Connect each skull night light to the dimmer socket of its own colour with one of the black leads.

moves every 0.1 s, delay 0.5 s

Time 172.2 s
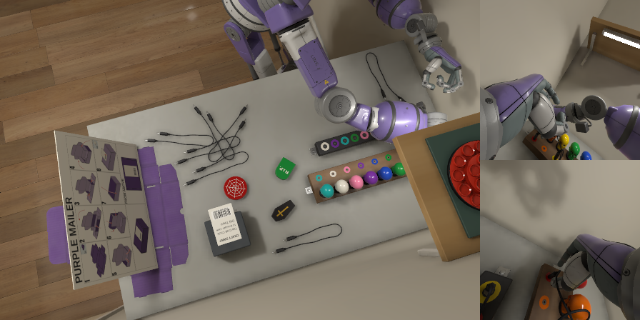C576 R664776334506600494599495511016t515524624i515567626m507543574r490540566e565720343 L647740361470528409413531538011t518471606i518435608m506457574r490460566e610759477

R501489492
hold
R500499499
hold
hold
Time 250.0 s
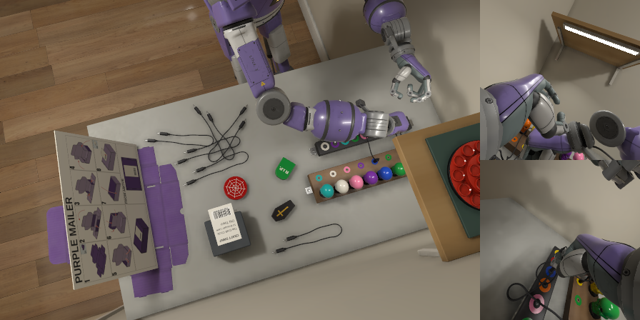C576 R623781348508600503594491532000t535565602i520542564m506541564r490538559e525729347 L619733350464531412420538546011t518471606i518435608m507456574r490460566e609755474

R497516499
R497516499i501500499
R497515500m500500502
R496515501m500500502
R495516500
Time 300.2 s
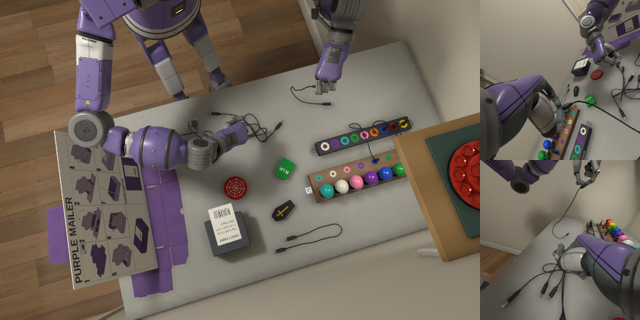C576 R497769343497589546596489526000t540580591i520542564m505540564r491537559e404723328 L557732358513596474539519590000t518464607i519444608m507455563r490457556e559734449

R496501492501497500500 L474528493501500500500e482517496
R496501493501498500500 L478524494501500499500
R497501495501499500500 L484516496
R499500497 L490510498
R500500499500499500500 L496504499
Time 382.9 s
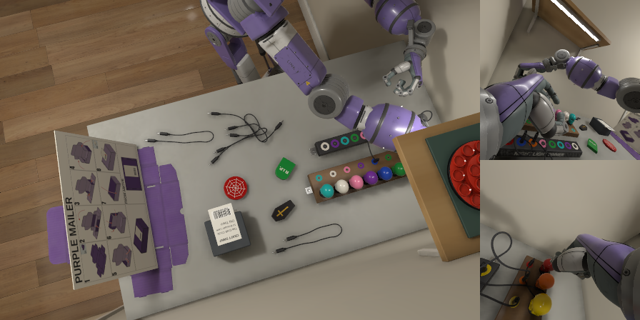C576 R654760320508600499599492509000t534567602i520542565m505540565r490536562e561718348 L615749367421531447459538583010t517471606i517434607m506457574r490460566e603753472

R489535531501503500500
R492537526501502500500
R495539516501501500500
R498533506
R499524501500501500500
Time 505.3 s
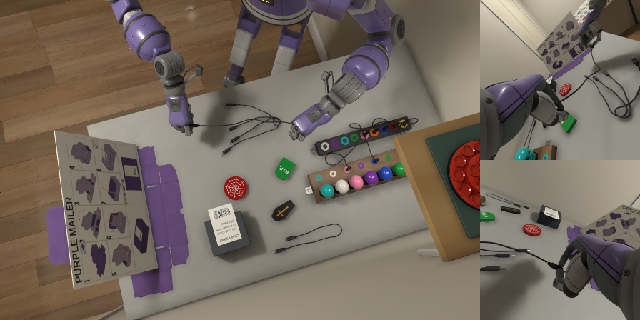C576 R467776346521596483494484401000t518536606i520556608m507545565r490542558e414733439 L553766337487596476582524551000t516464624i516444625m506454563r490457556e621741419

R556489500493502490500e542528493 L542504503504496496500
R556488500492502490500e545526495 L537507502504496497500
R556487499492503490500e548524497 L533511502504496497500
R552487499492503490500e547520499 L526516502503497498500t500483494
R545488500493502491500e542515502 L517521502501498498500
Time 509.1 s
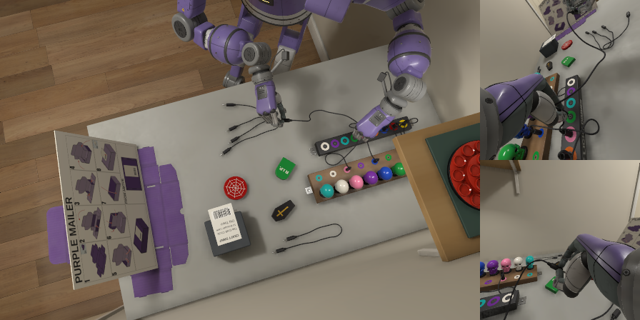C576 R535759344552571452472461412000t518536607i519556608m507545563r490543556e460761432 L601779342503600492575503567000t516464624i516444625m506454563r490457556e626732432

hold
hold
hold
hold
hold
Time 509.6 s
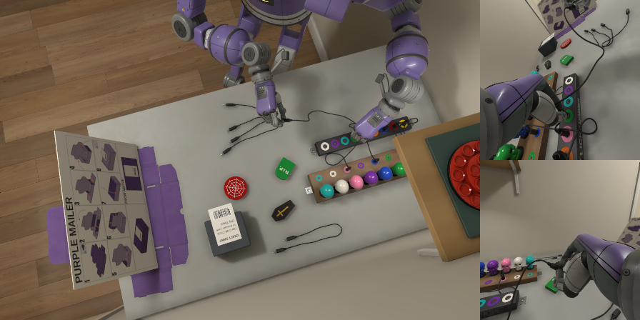C576 R535759344552571452472461412000t518536607i519556608m507545563r490543556e460761432 L600781342503600492575503567000t515463624i516444625m506454563r490457556e625733432

L501503500t502480492i504520491
L501505500t502477491i504523490
L501506501t502477490i504524489
L501506500
L501505501i504524489
hold
L501504501
hold
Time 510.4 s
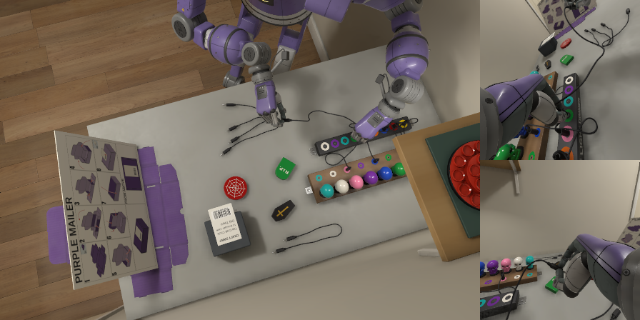C576 R535759344552571452472461412000t518536607i519556608m507545563r490543556e460761432 L601782342503600492575503567000t515463624i516444625m506454562r490457556e625733432

hold
hold
hold
hold
hold
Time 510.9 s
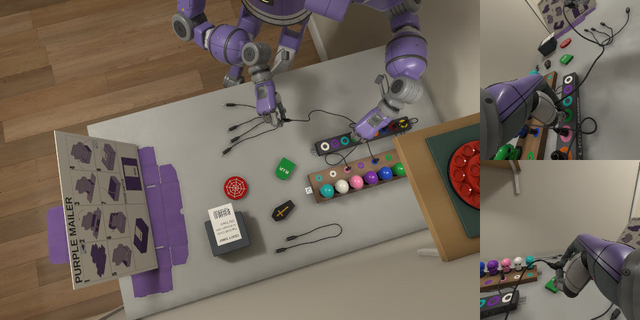C576 R535759344552571452472461412000t518536607i519556608m507545563r490543556e460761432 L600783342502600492575504567000t514462623i516444626m506455562r490457556e625733432

L501501500t504478491
L500500500t503485495i503516493m500501503r500501502
L500500500t502499499i501502498r500501505
Rt501510494i502492495 L500500500t501508501i499492500m500503508r500503509
Lt501510501i499490500m500501509r500502508
L500498500t500510500i498490500
R502500499 L500493500t500508500i499496500
R506500498499500499500 L500486500m500500502
R515500493498500497500 L499474499499501501500
R525499488497499495500 L498465500498504502500
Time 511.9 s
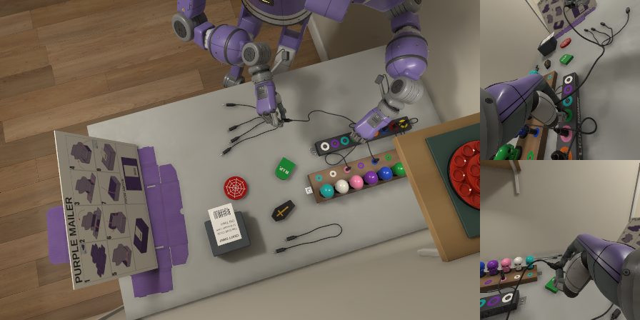C576 R535759344552571452472461412000t518536607i519556608m507545563r490543556e460761432 L600782342503600492575503567003t515466624i516440625m506457568r490459563e625733432

R533498484497499493500e526500489 L495462499495511504500t499498500
R536498482496499493500e530499488 L493462499492518506500t499497500
R535499483496499493500e527498487 L491465498490522507500t500497500
R532499486496498493500e519495483 L489468497490524507500
R528499488496498493500e512493482 L488472497489525508500
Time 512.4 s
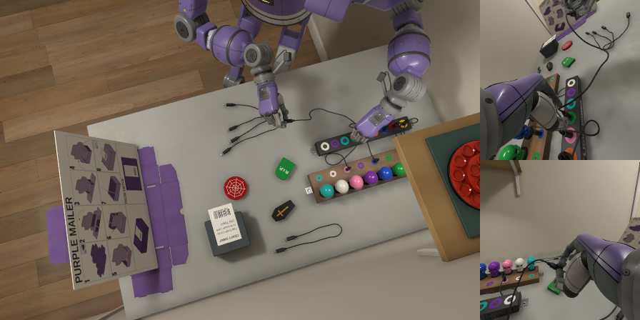C576 R540759342554568451471460413000t518536606i520556608m507545563r490543556e466762431 L600774342502600491575505566016t515476624i515433625m506457574r490460566e627730432

R523499489496499493500e510493485 L488475496489525508500
R520500492496499493500e508494488 L487478496489525508500
R517500494496499493500e506495490 L486480495489525508500
R512500496496499492500e506497495 L485482495489526508500
R509500498496498492500e505500499 L485484494488526508500
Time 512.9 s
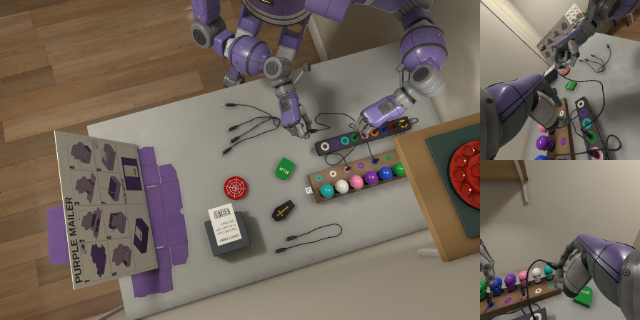C576 R558758333564557448468458415000t518536606i520556608m507545563r490543556e478760422 L595755340485596478592522533013t515473624i515433625m506457574r490460566e630729426

R505501500496498492500e502501502 L484487494488526508500
R501502502496499492500e499502504 L484491493489526508500
R497501505496499492500 L483497493490522507500
R495502506496498493500e494504507 L483504493493516505500
R497501505496498494500e493501502 L486508495496509503500
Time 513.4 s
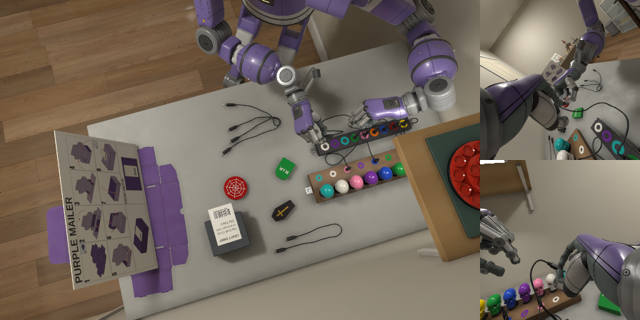C576 R568757329572544446464456418000t518536606i520556608m507545563r490543556e481758418 L586743338458586472591538482013t515473624i515433625m506457574r490460566e631729411

R499501502e496499497 L490509496498503501500
Re498499498 L495506498
R501500501500500499500
hold
R500500500
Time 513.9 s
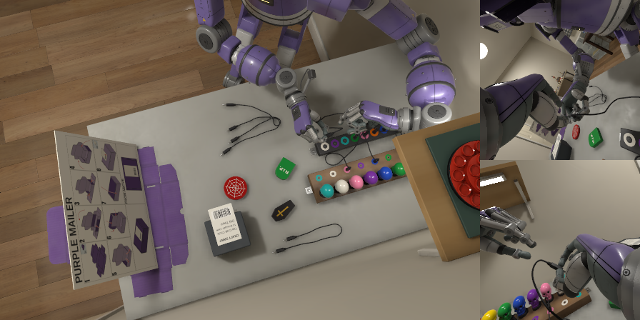C576 R568757331578529445461455420000t518536606i520556608m507545563r490543556e479759421 L577741334438576478571541443013t515473624i515433625m506457574r490460566e630727397

hold
hold
hold
Rt502509495i501491494
hold
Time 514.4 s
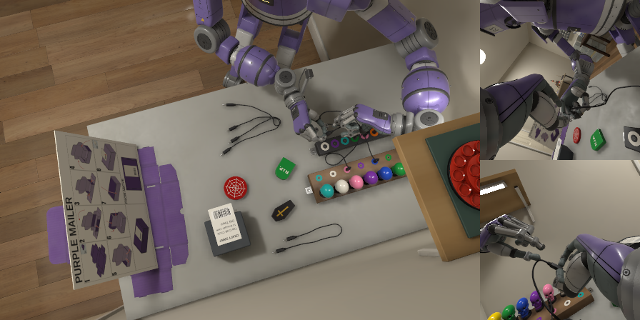C576 R568757331579527445460455420000t518536606i520556608m507545563r490543556e479759420 L575743334438575478570541442013t515473624i515433625m506457574r490460566e629728397

hold
hold
hold
hold
hold
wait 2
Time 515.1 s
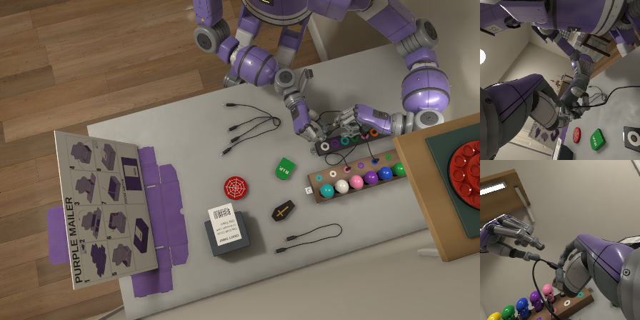C576 R568757331579527445460455420000t519536606i521556608m507545563r490543556e479759420 L575743334438575478570541442013t515473624i515433625m506457574r490460566e629728397

L498502500501499499500
L496505500501496499500
L493509499502493499500
L490512499502490498500
L489515500502489498500
L490515502502490498500
L493513503502494499500
L497509503
L499506502500499500500
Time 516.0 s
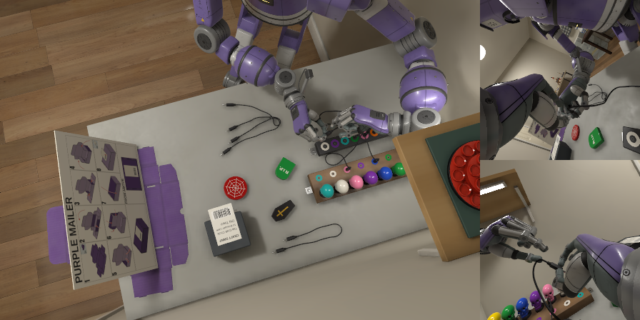C576 R568757331579527445460455420000t519536606i521556608m507545563r490543556e479759420 L573746333441577475575541448013t515473624i515433625m506457574r490460566e629730400

hold
hold
hold
hold
hold
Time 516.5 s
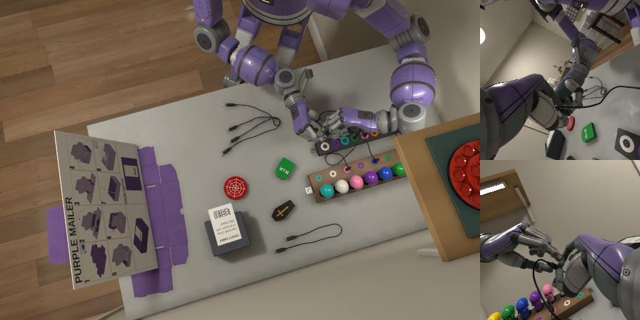C576 R568757331579527445460455420000t519536606i521556608m507545563r490543556e479759420 L569752334446579471581541458013t515473624i515433625m506457574r490460566e627733405

hold
Lt500496500i501505500
hold
Lt500496500
Lt500496500i500505500
Lt500496500
Lt500496500i500505500
Lt500496500i501505500
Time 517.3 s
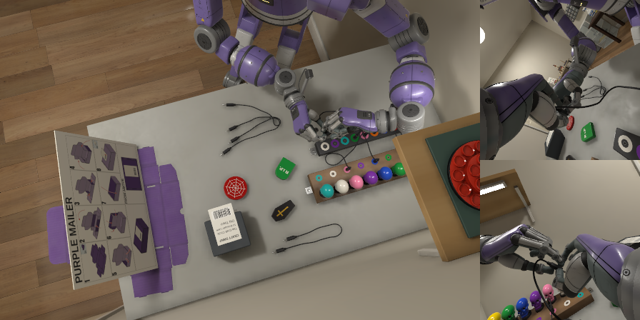C576 R568757331579527445460455420000t519536606i521556608m507545563r490543556e479759420 L569753334446579470582540459008t515470624i516437625m506457574r490460566e627733405

Lt500501500i501505500
Lt500497499i500503499
Lt500490497i501508497m500500498r500500498
Lt501483494i502514494m500500497r500500497
Lt502482494i503516494m500500497
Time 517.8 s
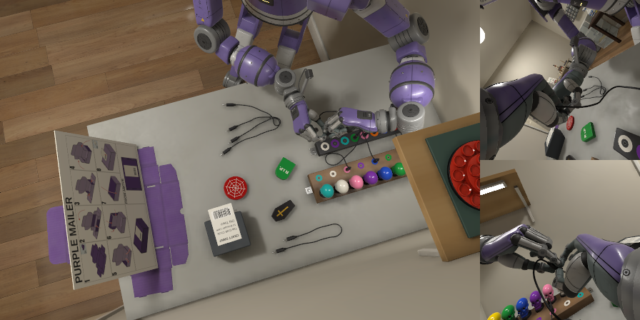C576 R568757331579527445460455420000t519536606i521556608m507545563r490543556e479759421 L569753334446579470582540459001t515466625i516442626m506457574r490460566e627733405

Li503516493m500500497r500500497
Lm500500497r500500497
Lm500500497
Rt502509495 Lm500500497r500500497
hold
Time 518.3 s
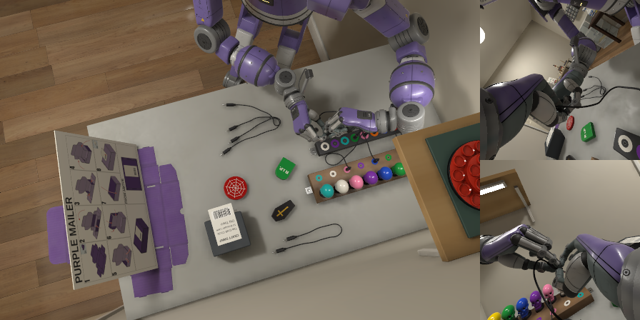C576 R568757331579527445460455420000t519536606i521556608m507545563r490543556e479759420 L569753334446579470582540459000t515464624i516444625m506457572r490460563e627733405

Rt501505498i500495497 Lm500500497r500499497
Rt499500500i500499500e497498495
Rt500499500i500501500 Lm500500497r500499498
Rt500498500i500502500
Rt500497500i500503500
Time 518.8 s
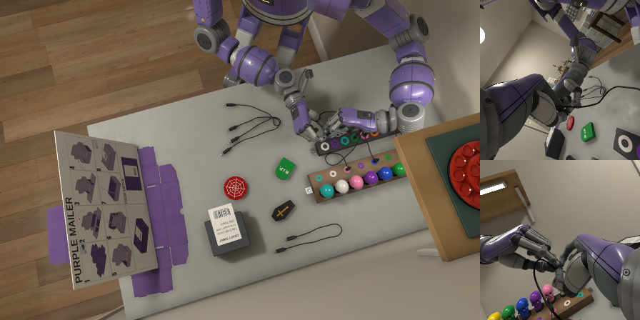C576 R568757331579527445460455420000t519536606i521556608m507545563r490543556e479759420 L569753334446579470582540459000t515464624i516445625m507457568r490460559e627733405

Rt500496501i500503500 Lt503483494m500499498r500499499
Rt499494501i499507500m500499504r500499503
Rt499496500i498506500m500498507r500498506
Rt499498499m500498507r500497507
Ri498502500m499499507r500498506
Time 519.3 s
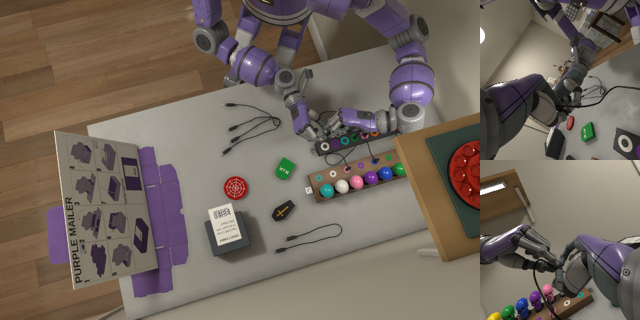C576 R568757331579527445460455420003t519534606i520558608m507545563r490543556e478758419 L569753334446579470582540459000t515464624i516445625m507456564r490459557e627733405

Rt499500500e498499497
Rm500500503r500500502
Re496497493
Rm500501501r500500501
R497501500e492496492
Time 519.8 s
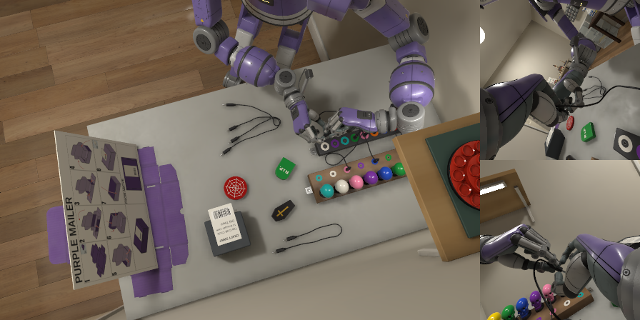C576 R568757331579527445460455420010t518529606i518565608m507543571r490540563e478758419 L569753334446579470582540459000t516465624i516445625m507455563r490458556e627733405

R492503502e487496494
R485503503e484500501 L503501500500500499500
R478502502500500501500e482503508 L508503499501499498500
R482497500499500501500 L519505497504497495500
R494491497 L534508494507495492500
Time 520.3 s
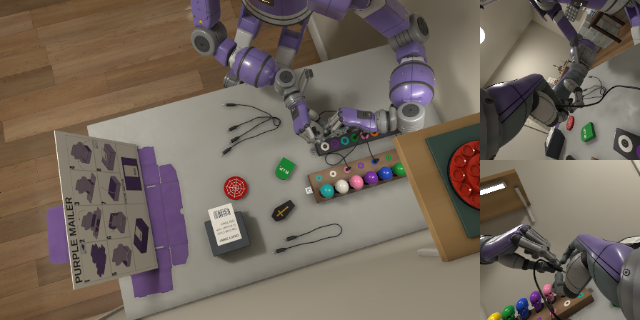C576 R567757332579527445460455420011t517529607i518565608m506544574r490540566e476757416 L569753334446579470582540459000t516465624i516445625m507455563r490458556e627734405

R504489496499500501500 L546509491508493490500
R507489496499501501500 L551508490508493489500
R506490497 L551507491508493489500e511479492
R505491499499500500500 L552507491508493489500e511478490
R504491500498500501500 L551508490508493489500e509479488
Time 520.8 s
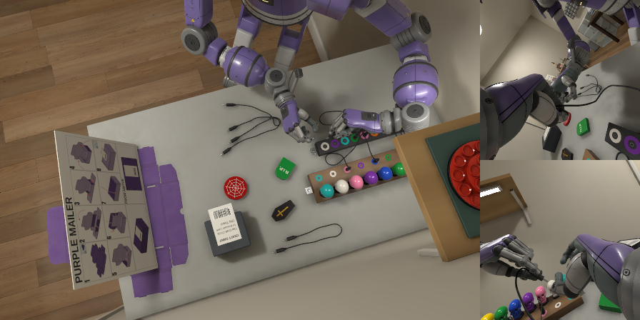C576 R560757332579527445460454421011t517529607i518565608m506544574r490540566e469757417 L578755333453584473586537464000t516465624i516445625m507455563r490458556e629731405

R502493501 L551509490508493489500e507480485
R498494503 L548513490508493489500
R495496505499500501500 L546520491508493488500
R492498506 L537526492507494490500
R491500506 L524532495504496493500
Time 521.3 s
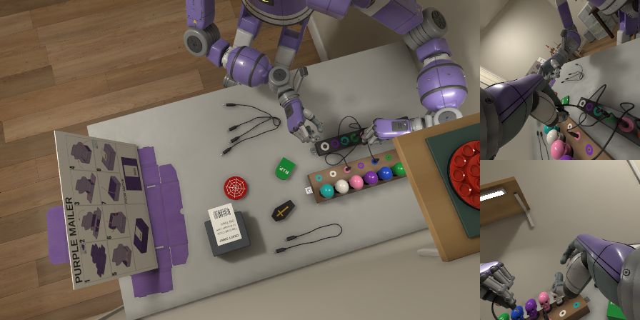C576 R563752331578527444460452422011t517529607i518565608m506544574r490540566e471756415 L606760328473594481595523480000t516465624i516445625m507455563r490458556e634721400

R492501504499500500500 L513531497502498495500
R496500503 L505523499
L501512499
R500500500 L499505500
hold
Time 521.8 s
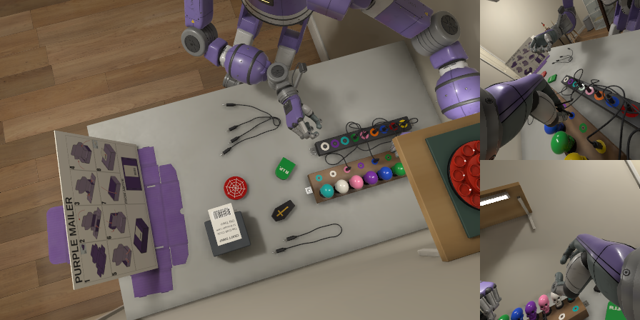C576 R560750333578527443461450423011t517529607i518565608m506544574r490540566e468757417 L627771324490599491599509493000t516464624i516445625m507455563r490458556e634714391

hold
hold
hold
hold
hold
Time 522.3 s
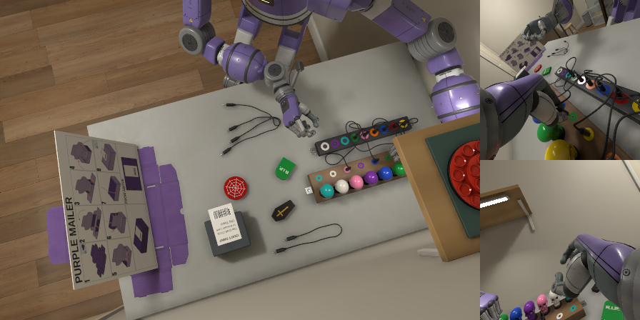C576 R559750334578527443461450423011t517529607i518565608m506544574r490540566e467757417 L628778324493599492600507493000t516464624i516445625m507455563r490458556e633716389

L500502501500500498500
L499505501499500496500
L499507501
L500508501500500498500
L501508500
L500507500e500499497
L500505500
hold
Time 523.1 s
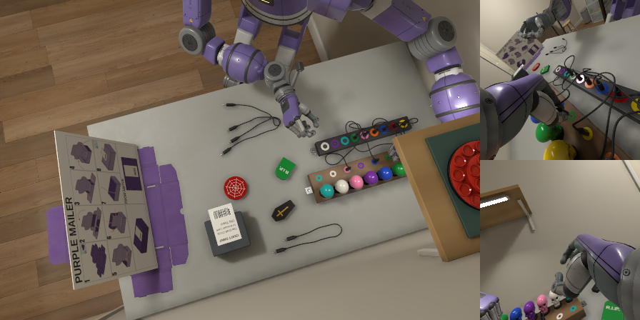C576 R559750334578527443461450423011t517529607i518565608m506544574r490540566e467757417 L628779325496600491600503493000t516464624i516445625m507455563r490458556e634716390

hold
hold
L500502501t503474489i504524489m500500501
L500504501t505465482i507532482
L500505501t505464482i507533481r500499500
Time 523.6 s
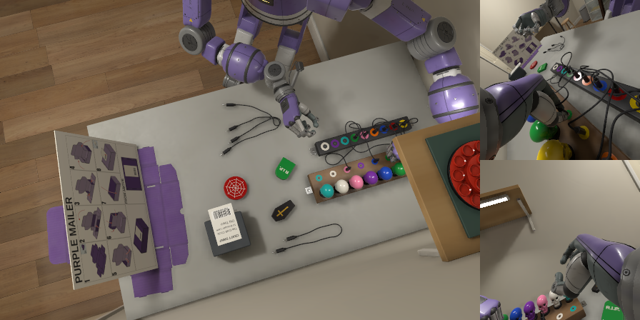C576 R559750334578527443461450423011t517529607i518565608m506544574r490540566e467757417 L628782324497600491600502493000t516464624i516445625m507455563r490458556e633716390

L500507501i507534480m500500499
L500507501t505466482
L500508501
L501509501
L501510501
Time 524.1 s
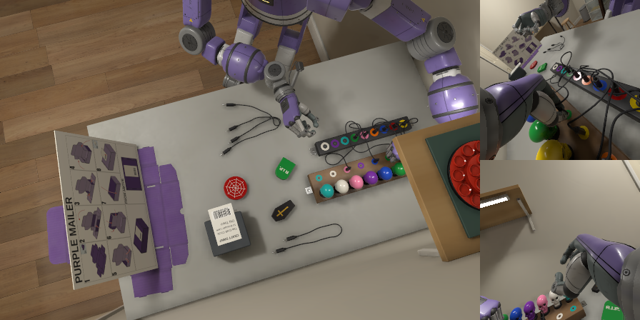C576 R559750334578527443461450423011t517529607i518565608m506544574r490540566e467757417 L628783325497600491600502493000t516463624i516444625m507455564r490457556e633717390

hold
hold
hold
L500503501t504474488i505527487
L500499501500500500500t501491497i501510497
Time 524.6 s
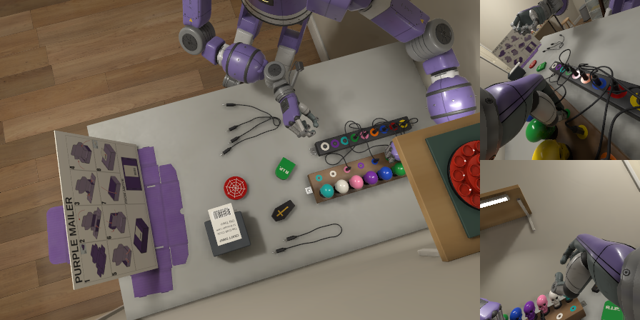C576 R559750334578527443461450423011t517529607i518565608m506544574r490540566e467757417 L628785324497600491600502493000t515462623i516444625m507455563r490457556e632718389

L500499500t500501500i500499500
L500499500
Lt500501500i500499500
Lt500502500i500499500
L500495500t500505500i499495500m500500502r500501502
L500489500t500508500i499492499r500501505
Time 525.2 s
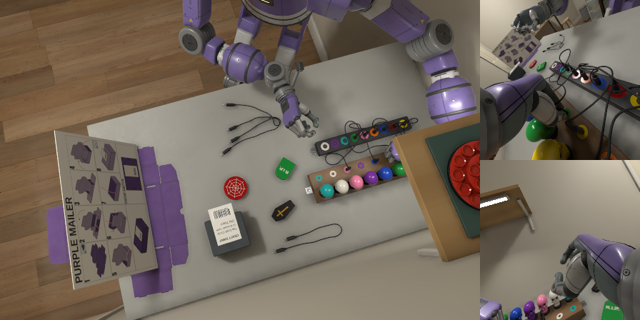C576 R559750334578527443461450423011t517529607i518565608m506544574r490540566e467757417 L628784324497600491600502493000t515464624i516443626m507455563r490457556e633718389

L500480499t500506500m500501507r500503507
L500472496i500496500m500501504r500502507
L499464489i500499500m499501507
L499462482m499500505r500500503
L498466478i500501500m500500505e500478480
